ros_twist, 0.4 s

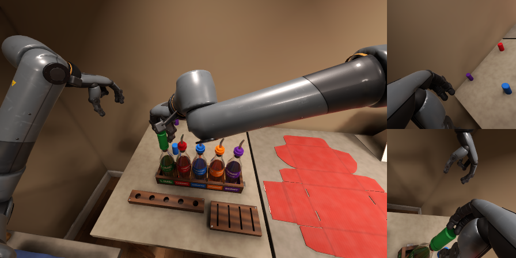R 460 146 282, 7 8 -99, 62 78 11, 36, tips 17 20 123, 26 73 124, 6 73 123, -13 40 67. L 536 356 320, 7 -1 -100, -97 25 -7, 64, tips 16 -6 123, 27 -87 125, 6 -87 125, -13 -40 66. Base. Head 8 41. Camera 129 10 601, 75 10 -66, 13 -99 0

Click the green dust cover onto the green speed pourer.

right_twist: {linear: {x: 0.001, y: -0.001, z: 0.052}, angular: {x: 0.00, y: 0.00, z: -0.01}}
right_gripper: {position: 0.046}
right_thumb: {thumb_x: 0.000, thumb_y: -0.010, thumb_z: 0.000}
right_index: {index_x: 0.000, index_y: 0.015, index_z: 0.003}
right_middle: {middle_x: 0.000, middle_y: 0.015, middle_z: 0.003}
right_ring: {ring_x: 0.000, ring_y: 0.000, ring_z: 0.000}
left_twist: {linear: {x: 0.000, y: 0.000, z: 0.000}, angular: {x: 0.00, y: 0.00, z: 0.00}}
left_gripper: {position: 0.064}
left_thumb: {thumb_x: 0.000, thumb_y: 0.000, thumb_z: 0.000}
left_index: {index_x: 0.000, index_y: 0.000, index_z: 0.000}
left_middle: {middle_x: 0.000, middle_y: 0.000, middle_z: 0.000}
left_ring: {ring_x: 0.000, ring_y: 0.000, ring_z: 0.000}
cmd_vel: {linear: {x: 0.000, y: 0.000}, angular: {z: 0.000}}
head: {pan: 0.00, tilt: 0.00}
